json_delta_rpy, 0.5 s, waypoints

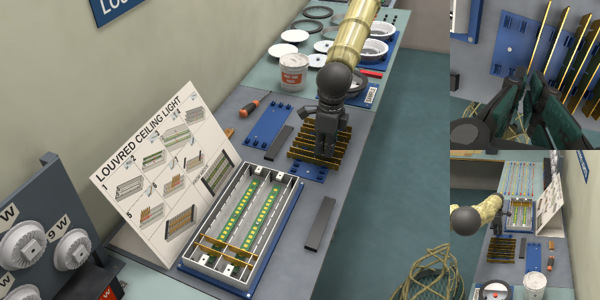R 577 -104 76, 0 0 -100, -13 -99 0, 8. Camera 515 742 812, 31 -69 -66, -94 -34 -8

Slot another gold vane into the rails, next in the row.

{"arm": {"position": {"x": 0.0, "y": -1.2, "z": -44.7}, "rotation": {"roll": -0.1, "pitch": 0.0, "yaw": 0.0}, "grip": 0.08}}
